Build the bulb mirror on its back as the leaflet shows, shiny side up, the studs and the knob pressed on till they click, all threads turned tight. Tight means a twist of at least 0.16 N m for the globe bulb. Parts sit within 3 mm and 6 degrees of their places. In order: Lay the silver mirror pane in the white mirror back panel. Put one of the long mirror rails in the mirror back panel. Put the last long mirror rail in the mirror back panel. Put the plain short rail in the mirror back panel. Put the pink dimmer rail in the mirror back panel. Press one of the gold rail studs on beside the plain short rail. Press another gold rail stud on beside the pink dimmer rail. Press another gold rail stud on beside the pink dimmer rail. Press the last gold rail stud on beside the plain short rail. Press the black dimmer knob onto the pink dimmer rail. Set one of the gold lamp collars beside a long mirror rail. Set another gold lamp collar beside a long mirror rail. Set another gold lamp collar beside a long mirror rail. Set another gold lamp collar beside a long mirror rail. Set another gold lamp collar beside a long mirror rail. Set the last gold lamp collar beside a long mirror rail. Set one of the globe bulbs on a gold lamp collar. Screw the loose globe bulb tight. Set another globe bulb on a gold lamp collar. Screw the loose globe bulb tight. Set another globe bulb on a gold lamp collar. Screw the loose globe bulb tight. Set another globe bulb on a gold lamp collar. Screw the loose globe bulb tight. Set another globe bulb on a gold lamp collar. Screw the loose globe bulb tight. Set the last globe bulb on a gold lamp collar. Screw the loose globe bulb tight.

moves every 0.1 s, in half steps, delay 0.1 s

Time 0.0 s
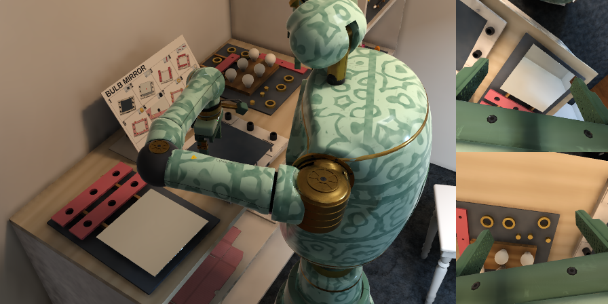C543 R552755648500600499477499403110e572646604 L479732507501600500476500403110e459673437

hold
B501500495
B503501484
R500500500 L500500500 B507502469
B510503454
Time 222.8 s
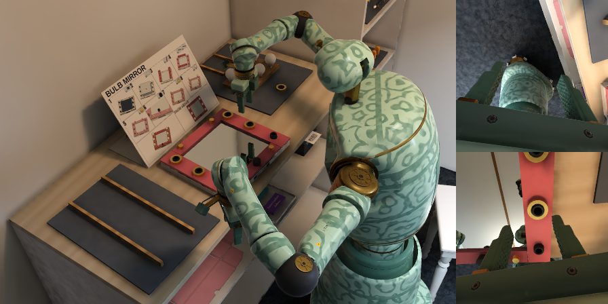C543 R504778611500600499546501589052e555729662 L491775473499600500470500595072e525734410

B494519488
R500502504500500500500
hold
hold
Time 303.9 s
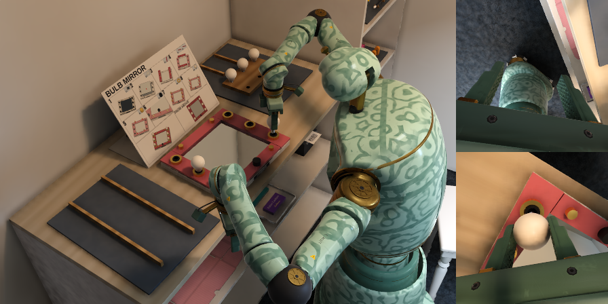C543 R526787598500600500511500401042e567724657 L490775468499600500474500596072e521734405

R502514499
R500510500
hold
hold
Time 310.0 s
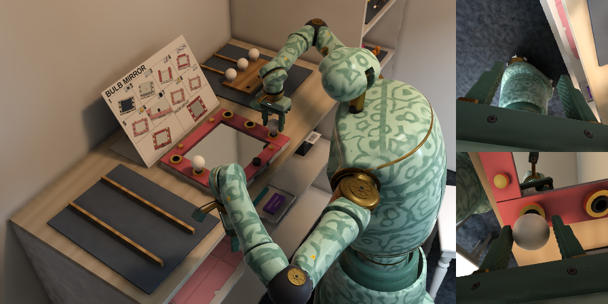C543 R526790597500600500413500549052e566734658 L489775468499600500474500596072e521734405

R500500500500378500500e502480499
R500498500500380500500
R500498500498378501500
R502498499498388501500
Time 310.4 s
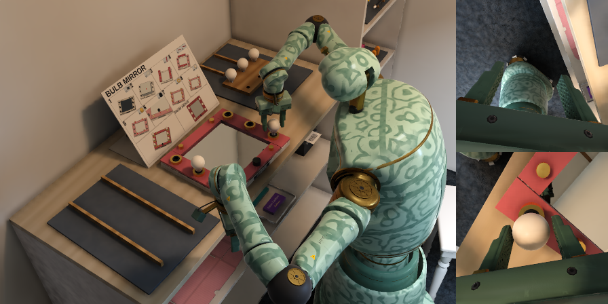C543 R526790598500600501408500462052e566730657 L489775468499600500474500596072e521734405

R502498499500430500500
R502500499500474500500
R500500500500496500500
hold
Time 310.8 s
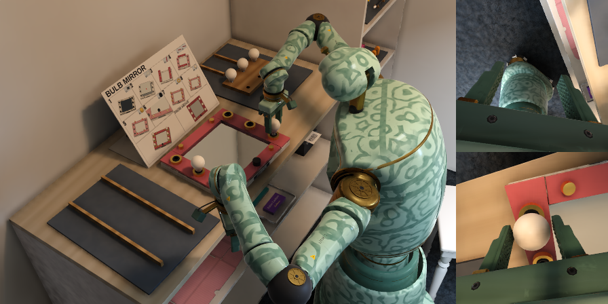C543 R526790597500600500441500419052e567729657 L489775468499600500474500596072e521734405

hold
R502498499500518500460
R502498499500540500460
R501500502500574500460
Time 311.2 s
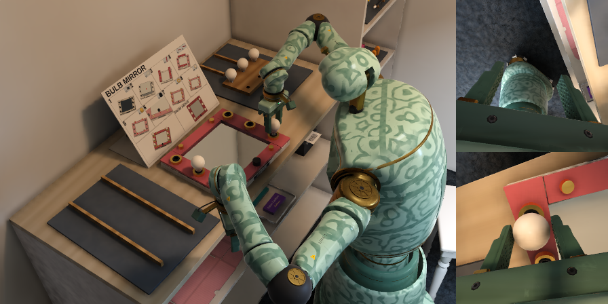C543 R526790597500600500434500425043e567729657 L490775468499600500474500596072e521734405

R500500500502602499490
R500500500502618499490e494508499
R500500500502622499490
R500500500501622497500
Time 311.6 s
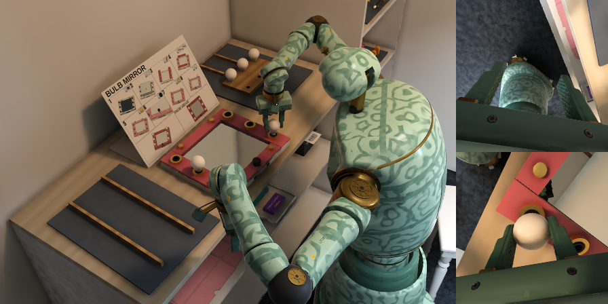C543 R526790597499600500400499490042e566731657 L490775468499600500474500596072e521734405

R500500500501622497500
R500500500501620497500
R500500500501622497500
R500500500499622498500
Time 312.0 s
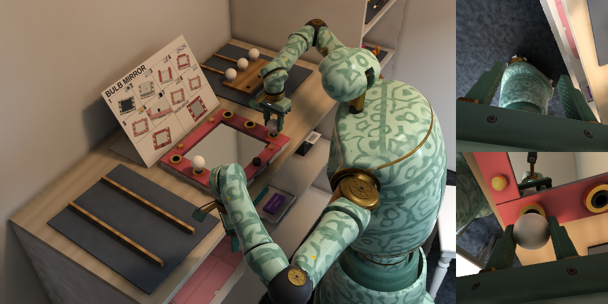C543 R526790597500600501430499572042e566734658 L490775468499600500474500596072e521734405

R500500500499622498500e500514500
R500500500499622498500
R500500500500620500500
R500500500500620500500
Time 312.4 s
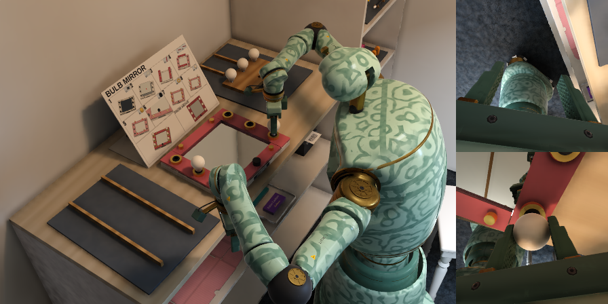C543 R526790597500600500514500599042e566738658 L490775468499600500474500596072e521734405

R500500500502620499500
R501500502502624499500
R501500502502622499500e500514500
R501500502501620497500
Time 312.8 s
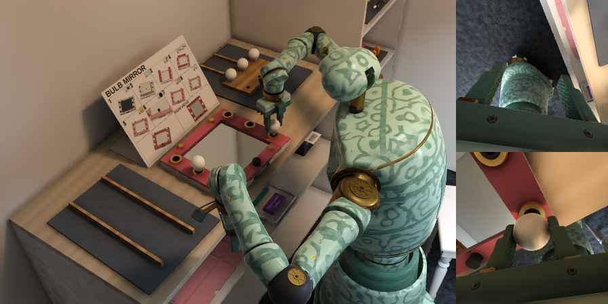C543 R526790597500600499586501551042e566742658 L489775468499600500474500596072e521734405

R501500502501622497500
R501500502501622497500
R501500502501612497500
R501500502501572497500
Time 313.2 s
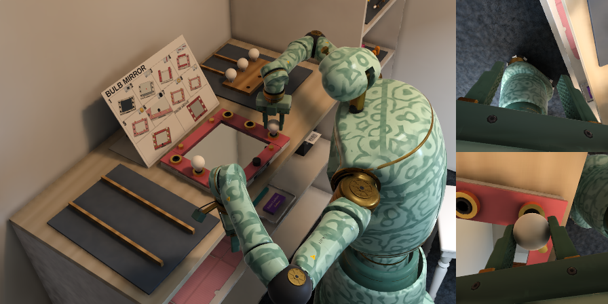C543 R526790597499600499594501466042e566746658 L489775468499600500474500596072e521734405

hold
hold
hold
R500500500500500500500
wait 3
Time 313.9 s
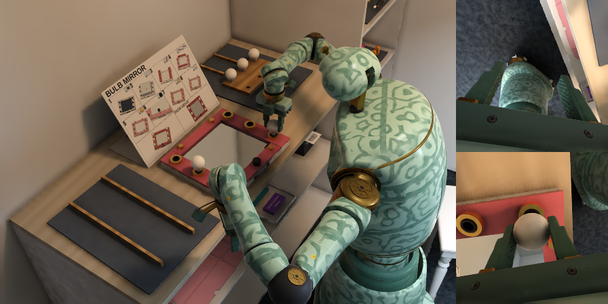C543 R526790597499600500584501446042e565748657 L490775468499600500474500596072e521734405

R500500500500500500500
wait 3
R503500501499482498510
R503500501499460498500
R501500502499426498500
R501500502499396498500
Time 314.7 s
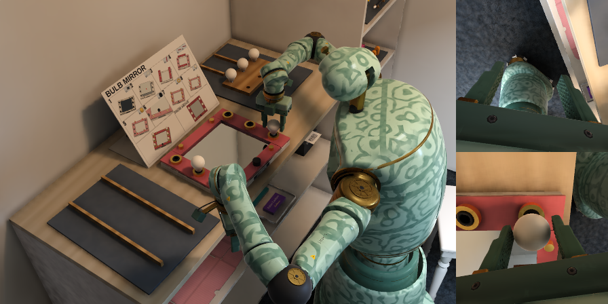C543 R526790597499600500594500465052e565747658 L489775468499600500474500596072e521734405

R502498499498382501500
R502498499498380501500
R502498499498380501500
R500500500498380501500
